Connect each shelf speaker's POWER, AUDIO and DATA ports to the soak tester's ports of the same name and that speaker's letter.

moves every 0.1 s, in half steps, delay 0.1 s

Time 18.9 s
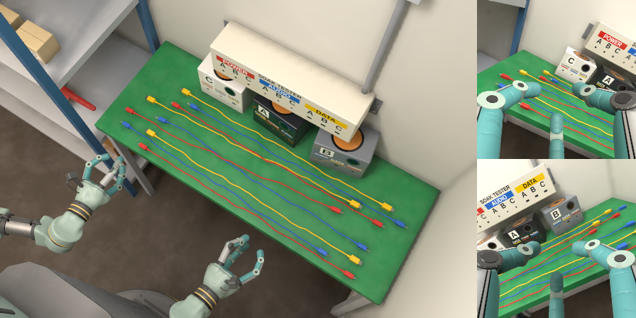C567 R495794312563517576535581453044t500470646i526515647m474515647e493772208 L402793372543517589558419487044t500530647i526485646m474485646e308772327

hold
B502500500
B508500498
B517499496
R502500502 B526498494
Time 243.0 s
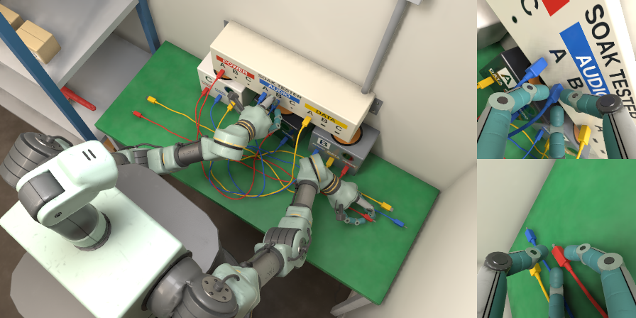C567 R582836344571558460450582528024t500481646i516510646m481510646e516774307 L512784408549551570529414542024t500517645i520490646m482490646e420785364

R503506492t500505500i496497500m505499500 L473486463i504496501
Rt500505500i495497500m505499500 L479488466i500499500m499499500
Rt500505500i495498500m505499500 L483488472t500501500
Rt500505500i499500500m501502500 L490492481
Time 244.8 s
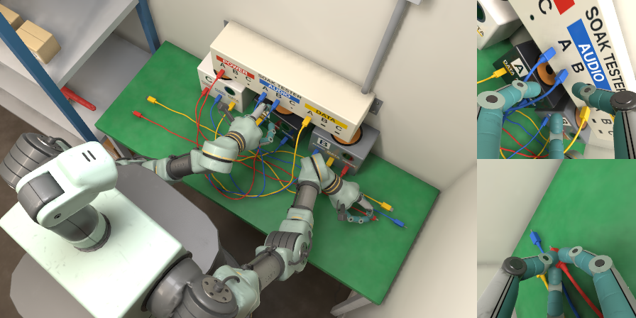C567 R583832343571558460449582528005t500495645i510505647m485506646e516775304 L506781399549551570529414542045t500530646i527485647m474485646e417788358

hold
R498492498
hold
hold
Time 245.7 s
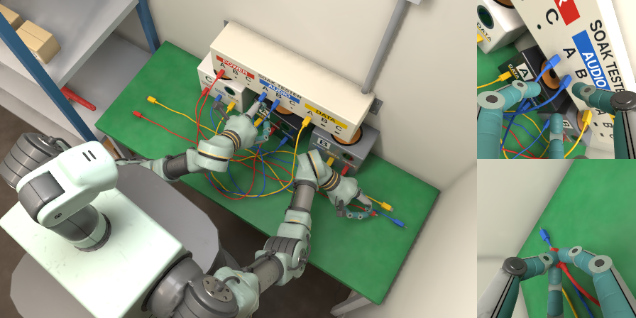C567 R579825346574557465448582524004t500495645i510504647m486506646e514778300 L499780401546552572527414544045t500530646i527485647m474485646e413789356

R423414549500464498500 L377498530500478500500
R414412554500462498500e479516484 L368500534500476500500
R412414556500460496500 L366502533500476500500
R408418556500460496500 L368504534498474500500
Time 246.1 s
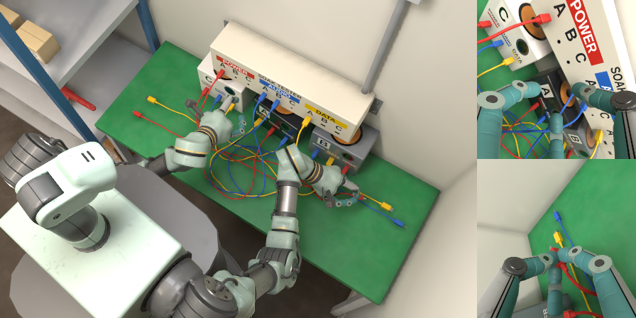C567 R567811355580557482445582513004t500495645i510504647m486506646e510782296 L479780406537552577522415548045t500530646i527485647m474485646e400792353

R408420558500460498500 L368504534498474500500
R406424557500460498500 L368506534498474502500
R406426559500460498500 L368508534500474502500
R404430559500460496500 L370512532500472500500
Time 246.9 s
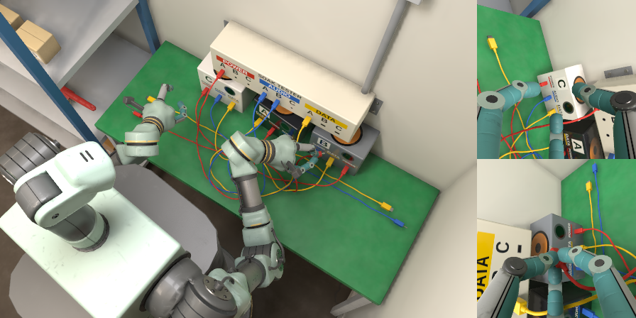C567 R537788375582554518447584490004t500495645i510504647m486506646e502783301 L437784417514554583507416553045t500530646i527485647m474485646e375792349

R400442561500462498500 L385554529498458502500
R398444561500460498500 L393562526498454502500
R398448563502460498500 L403570525498452502500
R398452563502458498500 L416578520498450500500
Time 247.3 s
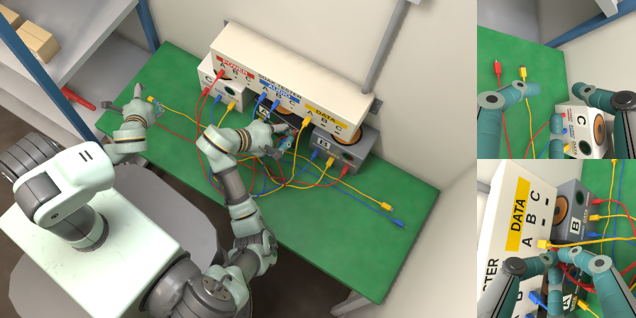C567 R518778388575553539452585477004t500495645i510504647m486506646e497780310 L415795423491555583492417555045t500530646i527485647m474485646e364790342

R395458564500458498500 L426582519498450500500
R395468564500456498500 L436586516496452500500
R395484566500456498500 L444586515496452500500
R405516565502458498500e525468535 L455582512496456500500
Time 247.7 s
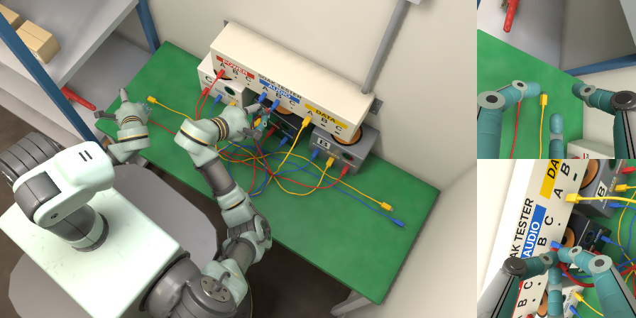C567 R502772398566552554459585467004t500495645i510504647m486506646e495777316 L403807426470556577478417552045t500530646i527485647m474485646e367791339

R420548563502462498500 L463574509498460502500
R452566562500470498500 L473558505498468502500
R480566560500478500500 L484544502500476500500
R503548555500486500500 L492524499500486500500
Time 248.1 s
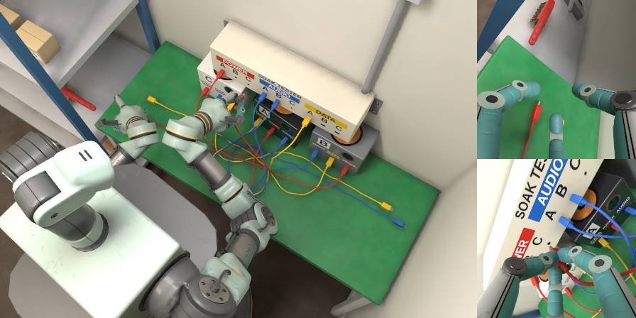C567 R487779412552551568470586459004t500496645i510504647m486506646e501771322 L395821428451557566466418546045t500530646i527485647m474485646e376793338

R514530544 L496510498
R514512525
hold
R502498500
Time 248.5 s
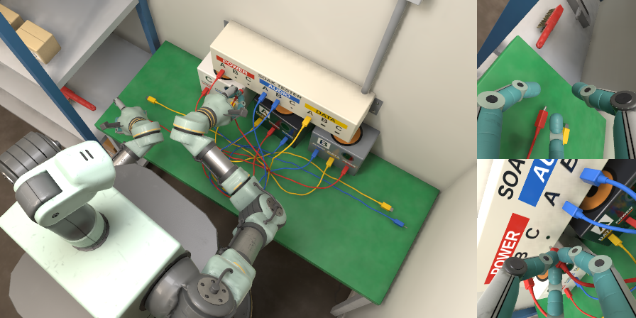C567 R488784419549551571472586458004t500496645i510504647m486506646e503767324 L394824429449557564464418545045t500530646i527485647m474485646e377794338

hold
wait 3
R502498496 L502496498
hold
hold
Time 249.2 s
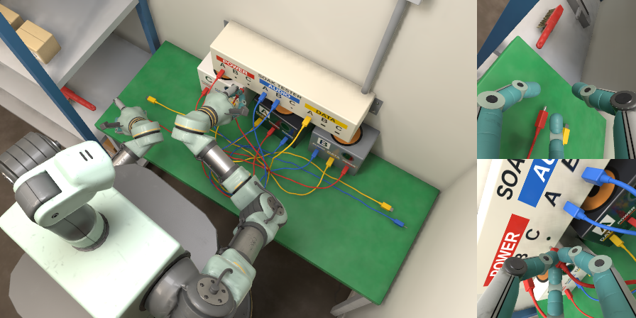C567 R489784419549551571471586458004t500496645i510504647m486506646e504767324 L394824429449557564464418545045t500530646i527485647m474485646e377794338

hold
R500496496
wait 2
R504498498
R512496501502500502500
R516496506
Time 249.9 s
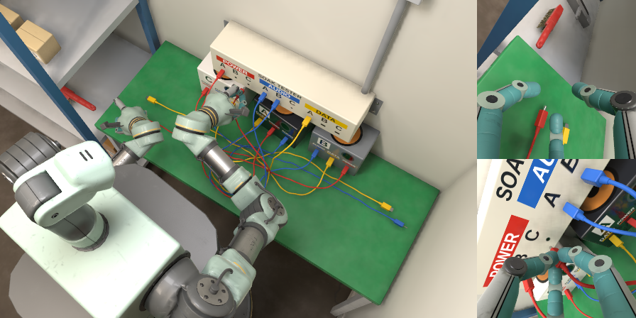C567 R489785419549551571471586458004t500496645i510504647m486506646e504767324 L394824429449557564464418545045t500530646i527485647m474485646e378794338

R514496505
R509496507
R506496505
R506496505
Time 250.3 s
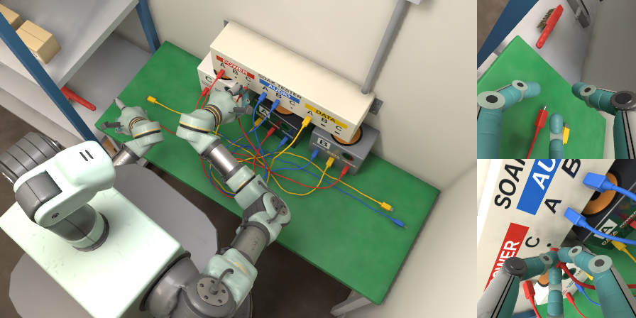C567 R491784421549551571471586458004t500496645i510504647m486506646e506766325 L394824429449557564464418545045t500530646i527485647m474485646e378794338

R504496504
R504496504
hold
hold
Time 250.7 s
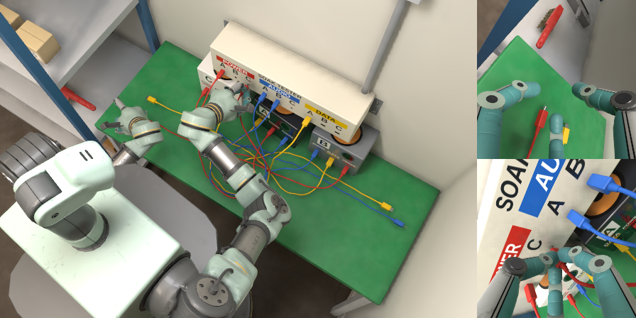C567 R492784422549551571471586458004t500496645i510504647m486506646e506765325 L394824429449557564464418545045t500530646i527485647m474485646e378794338

hold
Rt500510494i481491488m518491490
R502498500t500512493i478489486m520489488
R504500502502502498500i478489485m521489487
R504500504
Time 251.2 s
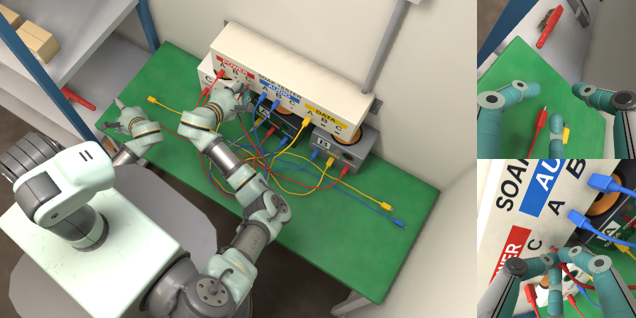C567 R492784422549551571471586459003t500497645i509504647m486506646e506765325 L394824428449557564464418545045t500530646i527485647m474485646e378794338

R504498504504502498500
R506498505
R508498505502500498500
R508498505
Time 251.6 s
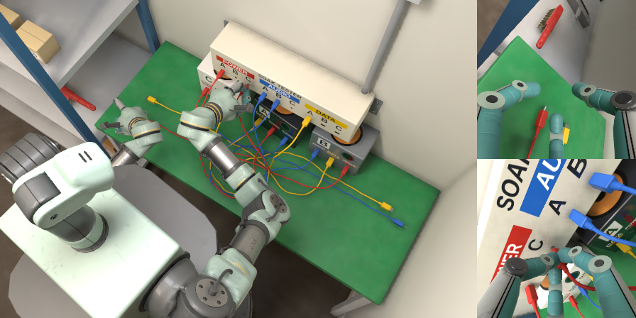C567 R492784422550549571471587460003t500497644i509504646m486506646e505765326 L394824428449557564464418545045t500530646i527485647m474485646e378794338

R508500505
R508500505
hold
hold
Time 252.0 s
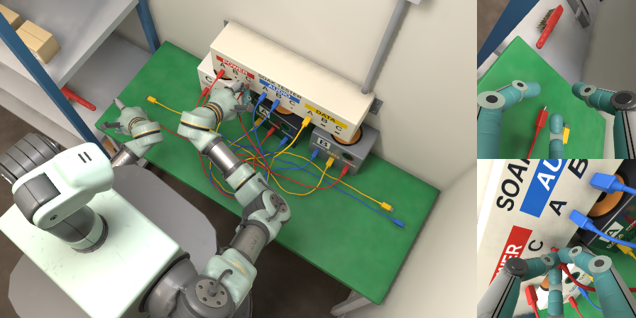C567 R492784423550549572472587460003t500498644i509505646m486506646e506765326 L394824428449557564464418545045t500530646i527485647m474485646e378794339

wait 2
R508498505500500500500
R508498503498498502500
R510496503496494502500
R510494503496494502500
R510494503498494502500
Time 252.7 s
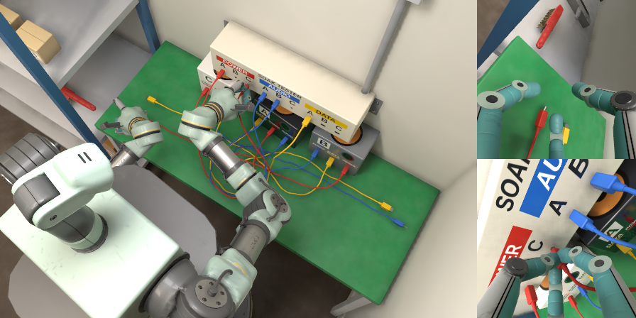C567 R492784423548551572472586458003t500498644i509505646m486506646e507764326 L394824428449557564464418545045t500530646i527485647m474485646e378794339

R508494505
Rt500509494i478489485m522490486
hold
R508500505
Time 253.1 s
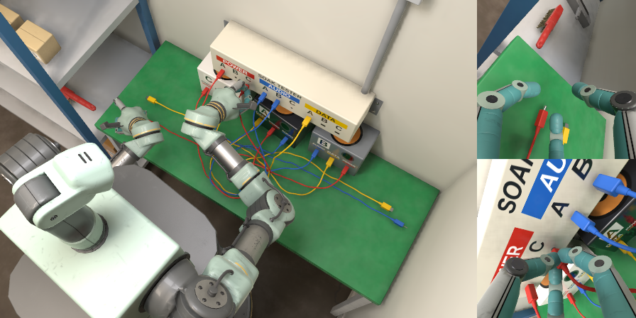C567 R492784423546552572472585456003t500498644i509505646m486506646e508764326 L394824428449557564464418545045t500530646i527485647m474485646e378794339

R508502505
hold
hold
R506498503
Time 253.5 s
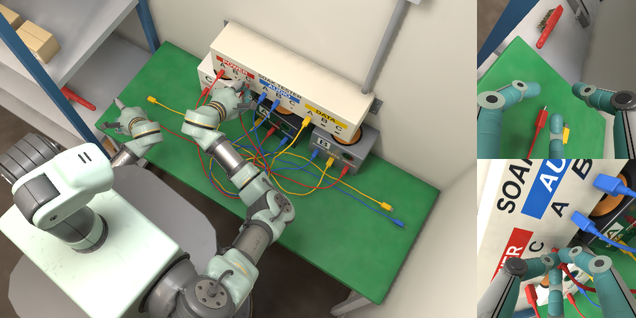C567 R493784423546552572472585456002t500498644i509505646m486507646e508764326 L394824428449557564464418545045t500530646i527485647m474485646e378794339

hold
hold
hold
R500496498500500500500t500508496i479491487m520491489
R500496496t500503498i490496495m509496496
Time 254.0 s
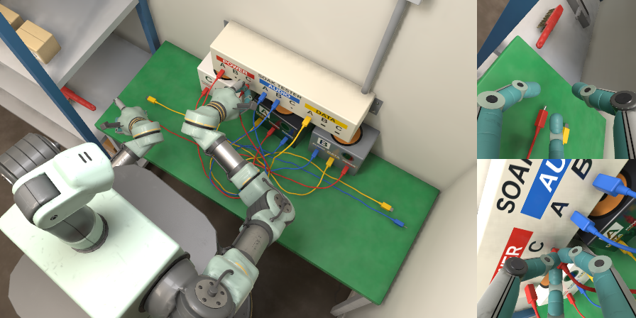C567 R493784423546552572472585456003t500498644i509505646m486507646e508764326 L394824428449557564464418545045t500530646i527485647m474485646e378794339

Rt500500499i501500500m500501500
Rt500499500i501501500m499501500
Rt500497500i502501500m498501500
R500496496502500500500t500496500i502502499m497501499
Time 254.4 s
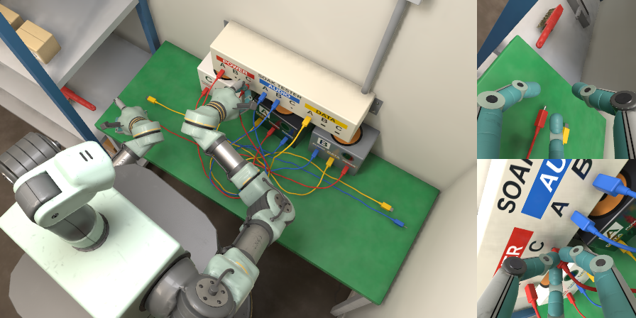C567 R492784423546552572472585456007t500496644i512506647m484508647e508764325 L394824429449557564464418545045t500530646i527485647m474485646e378794339

R497498492506500497500t500488501i506504499m494504499 L500496496
R491502487513500493500t500488502m495504500
R488508481521502486500t500490502m498502501
R486512481530502481500m502500500
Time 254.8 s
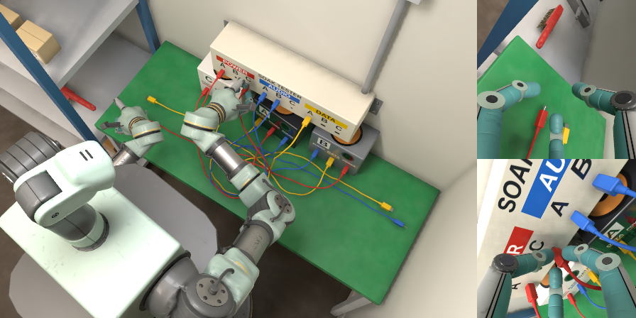C567 R492784422547548574474588460023t500484646i517509646m479511646e508766324 L394824429449557564464418545045t500530646i527485647m474485646e378794338

R488514483530502481500m504498500
R489514487528502483500t500499500m503499500
hold
R496504496509500493500
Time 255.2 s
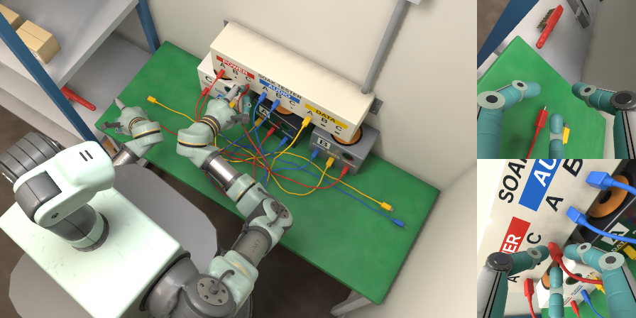C567 R490786420552532579482595473024t500481646i518510646m482510646e507769321 L394824428449557564464418545045t500530646i527485647m474485646e378794338

hold
hold
hold
R500496496t500503500i497499500m503498500
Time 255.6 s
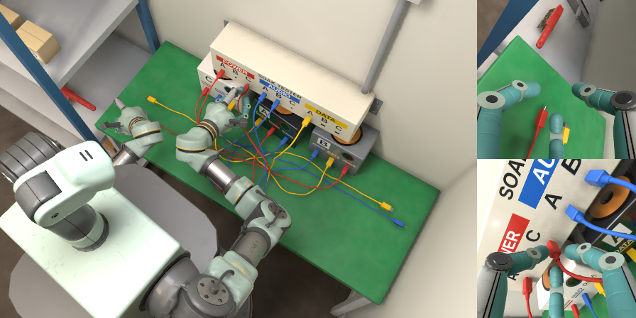C567 R490787420553527580485596477024t500481646i518510646m483510646e506769321 L394824428449557564464418545045t500530646i527485647m474485646e378794338

R502496496t500504500i496498500m504498500
R504494496t500504500m504498500
Rt500504500i496498500m504498500
Rt500504500i496498500m504497500
Rt500504500i496498500m504497500
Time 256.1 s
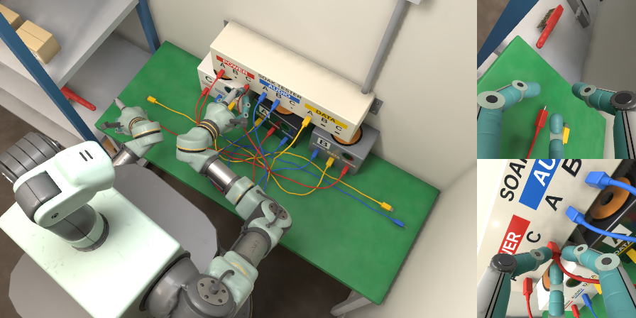C567 R490787420553527580485596477013t500486646i513508646m487508647e507769320 L394824428449557564464418545045t500530646i527485647m474485646e378794338

Rt500504500i496498500m504497500
Rt500504500i496498500m504498500
Rt500499500i496498500m501500500
R502496500t500504497i493496496m507496495
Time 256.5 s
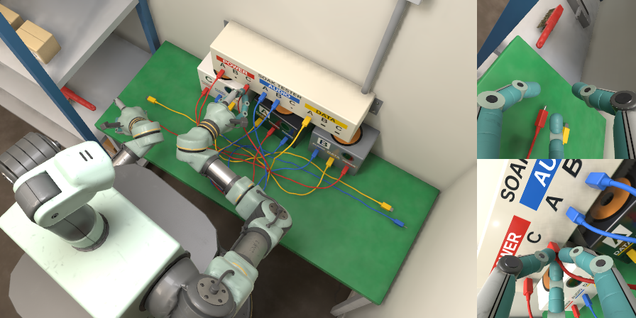C567 R490786420553527580485596477006t500490647i510506647m490506647e507769320 L394824428449557564464418545045t500530646i527485647m474485646e378794338

R502494502t500507496i491495494m510494494
R504490504t500508497i491495494m511494494
R504488504t500507497i490494494m512494494
Rt500506497i488493493m513493493
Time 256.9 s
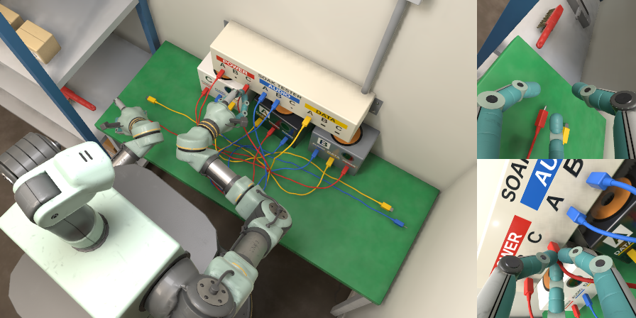C567 R490786420553528580485596477002t500494644i509505646m491505647e507769321 L394824428449557564464418545045t500530646i527485647m474485646e378794338

Rt500506497i487493492m514492492
Rt500507497i486492492m515491491
Ri485492491m516491490
Rt500508496i484491490
Rt500509495i483490489m518489488
Ri482489488m519489487
Rt500510494i481489487m520488487
R508496505t500511493i480488486m521488485
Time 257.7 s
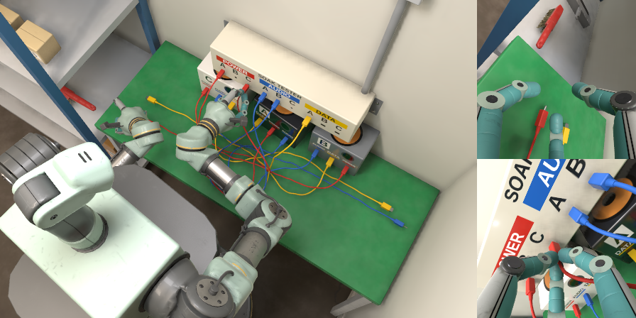C567 R490786420553528580485596477002t500495644i509505647m491505647e506769321 L394824428449557564464418545045t500530646i527485647m474485646e378794338

R509496509
R513496511t500513493i478487485m523487484
R515496513502502500500t500513492i477487484m524486483
Rt500514492i476486483m525485482
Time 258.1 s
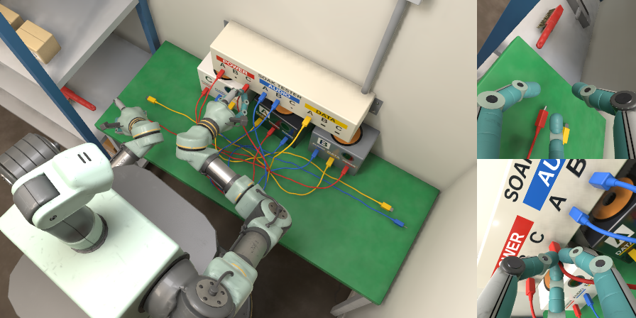C567 R490786420552528580485596476002t500495644i509506647m491506647e507769321 L394824428449557564464418545045t500530646i527485647m474485646e378794339

R515496513t500514491i475485482m525485481
R513496511t500515490i474485480m526484479
R515494511t500515490i474484479m527483478
Rt500516489i473483478m528483477
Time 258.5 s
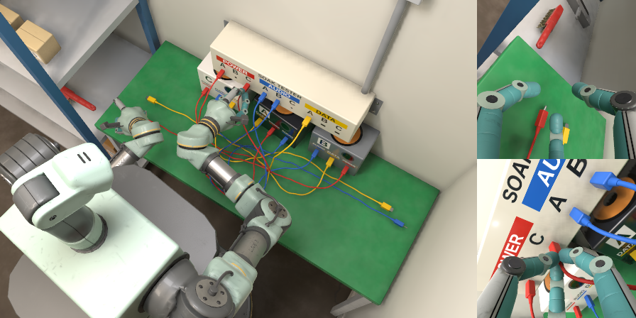C567 R491786421553528580484596477001t500496644i509506647m491506647e506768322 L394824428449557564464418545045t500530646i527485647m474485646e378794339

R515492513t500517489i472483477m529482476
Rt500517488i471482476m530482475
Rt500518488i470482475m531481474
Rt500518487i470481474m531481473
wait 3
R506494503502500500500t500515490i473483478m528483477 L506498501500496500500
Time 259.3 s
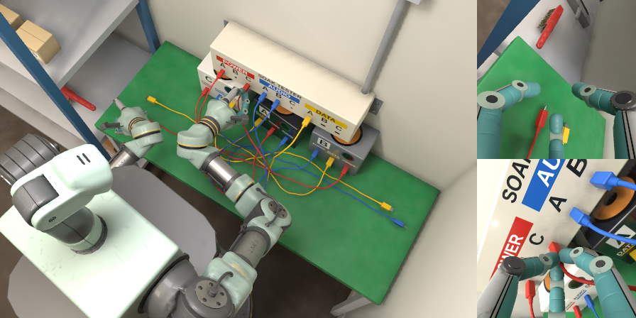C567 R491786421552529580484596476001t500496644i509507647m491506647e506768322 L394824428449557564464418545045t500530646i527485647m474485646e378794339

R499494494t500499497i489492490m511492489 L514498499500490500500
R497494492t500481502i509504498m491504498 L522500500500480500500
R495492487t500475503i517509500m483510500 L530502499500474500500
R489486473t500474504i519511502m481512502 L535502495500468500500
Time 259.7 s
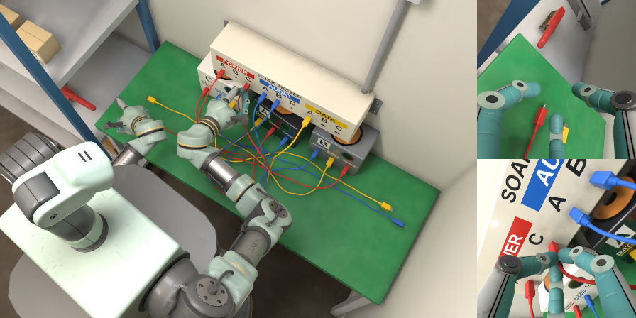C567 R491786421553528580484596477012t500486644i512507644m488506644e507769321 L396824429444558560461418542045t500530646i527485647m474485646e386794340

R484482456500500500500t500488502i512507502m488507502 L539506496500466500500
R488476433500502502500t500498500i504503500m496502500 L539512496500466500500
R500478412498506502500 L536518497500470500500
R526486396498510502500i499500500 L530522499500476500500
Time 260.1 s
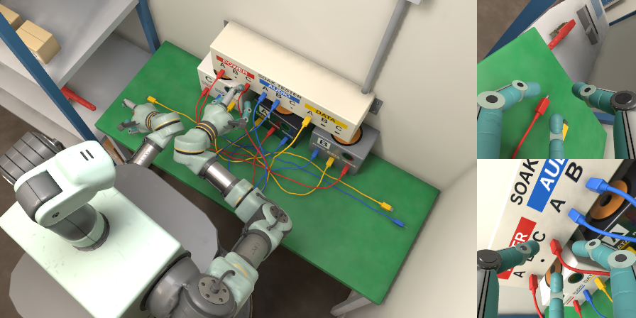C567 R489783414553529580483596476046t500469647i527515646m474515647e507773315 L402826428434558548454418534045t500530646i527485647m474485646e402794343

R551494390498514504500 L524522498500482500500
R577500393500518504500e542528416 L516514498500488500500
R592504400500520504500e548518416 L508506497
R601506407498520504500e554508419
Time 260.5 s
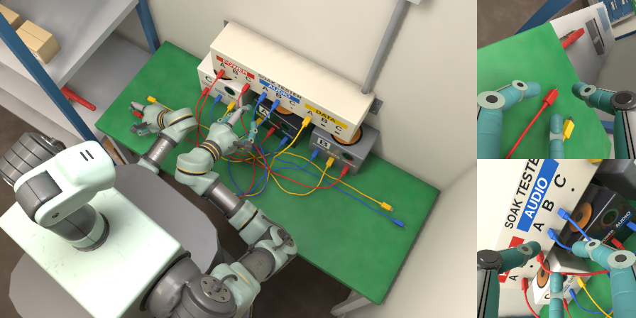C567 R497782396558531575479595477044t500470646i526515646m474515646e513779301 L406830428429557541451418529045t500530646i527485647m474485646e409792345

R607508414497520506500e554502419
R608508416497522506500e554498419
R610508420497522506500
R612510420497522506500
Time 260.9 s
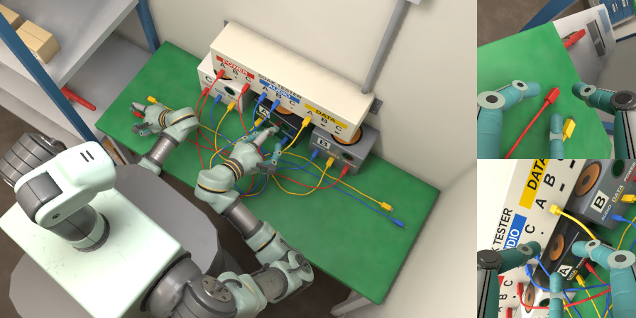C567 R516784381565534568474594478044t500470646i526515646m474515646e522779287 L406830428429558541450418529045t500530646i527485647m474485646e409792345

R612510422498520504500
R614512424498522504500
R613514426497522506500
R615520431497524508500e546468438
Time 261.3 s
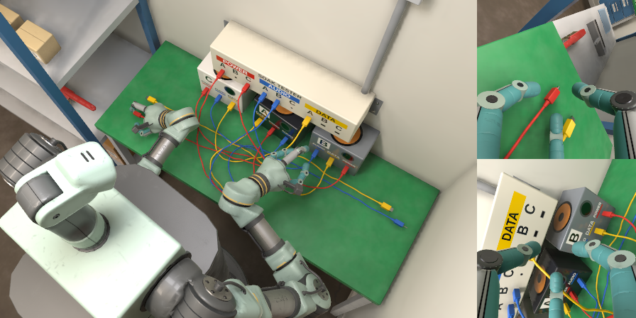C567 R535787368572537559468593480044t500470646i526515646m474515646e530776274 L406830428429558541450418529045t500530646i527485647m474485646e409792345

R615528435495526508500
R614538441495530508500
R612548446495534508500
R609558452495536510500
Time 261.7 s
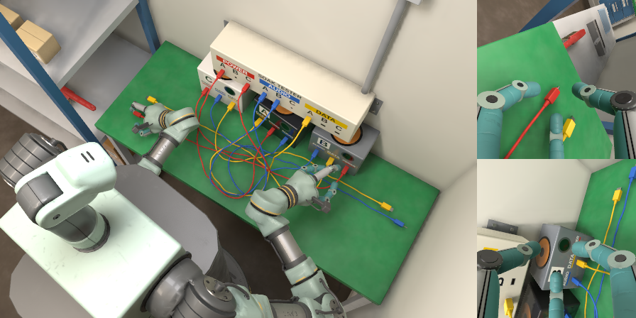C567 R555792357578542546461591484044t500470646i526515646m474515646e536771265 L406830428429558541450418529045t500530646i527485647m474485646e409792345

R606566458495538512500
R604576468495542512500
R599584475495544512500
R590592486495546512500
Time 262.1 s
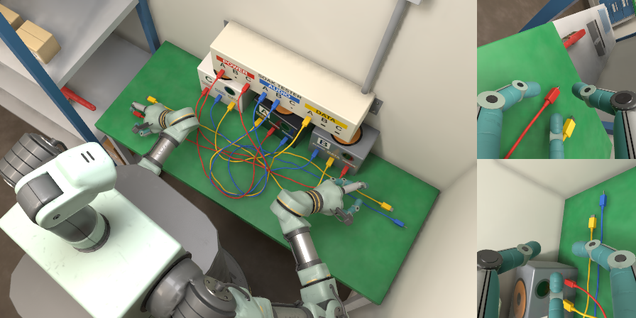C567 R571802351583547529454588490044t500470646i526515646m474515646e536771265 L406830428429558541450418529045t500530646i527485647m474485646e409792345

R583596492493544513500
R570594499493542513500
R560586502495538512500
R544570504495532508500
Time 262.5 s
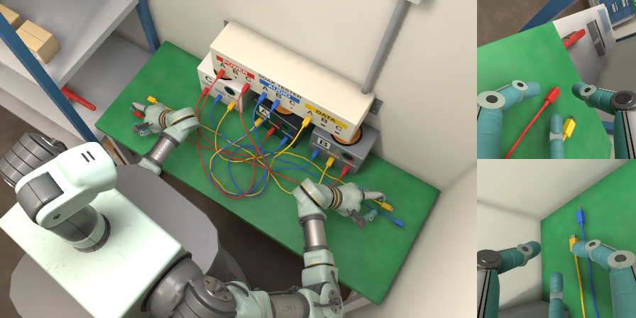C567 R586819348584554506446584500044t500470646i526515646m474515646e533773276 L406830428429558541450418529045t500530646i527485647m474485646e409792345

R530552505497522506500
R516528504498514504500
R506512501
hold
